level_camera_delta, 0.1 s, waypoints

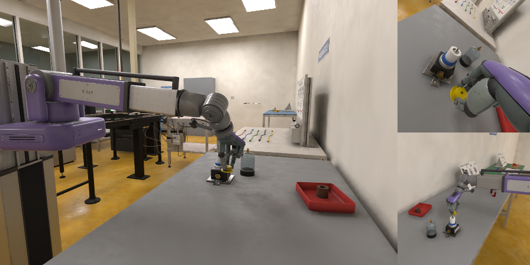R 96 225 763, 0 100 0, 56 0 83, 19, tips 15 30 122, 24 64 123, 6 64 123, -8 29 65, -17 31 57. Base. Camera 312, 0 14 99, 100 1 0

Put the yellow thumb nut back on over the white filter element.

R497463526500455501485t503522492i498489497m500489496r500500498l501500500 B500501500
